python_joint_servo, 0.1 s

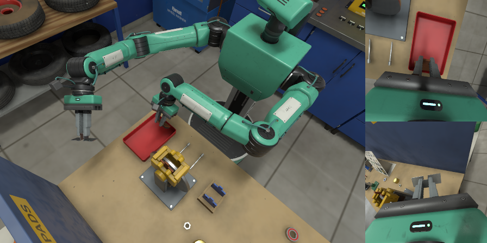R joints 83 34 -53 64 -91 62 -1, 856 -220 293, 60 59 -54, 52 -80 -29, 14. L joints 96 -1 -90 86 -105 89 88, 584 -144 124, 34 1 -94, 2 -100 0, 17. Torso joints 500. Base. Camera 902 182 909, -43 -28 -86, -66 74 9
right.servo_j([1.455, 0.586, -0.932, 1.116, -1.596, 1.087, -0.017])
right.gripper.move(0.014)
left.servo_j([1.671, -0.014, -1.575, 1.506, -1.826, 1.558, 1.540])
left.gripper.move(0.017)
torso.move(0.500)
base.move(0.000, 0.000, 0.000)

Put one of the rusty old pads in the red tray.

right.gripper.move(0.000)
left.servo_j([1.650, 0.000, -1.593, 1.526, -1.846, 1.534, 1.525])
left.gripper.move(0.000)
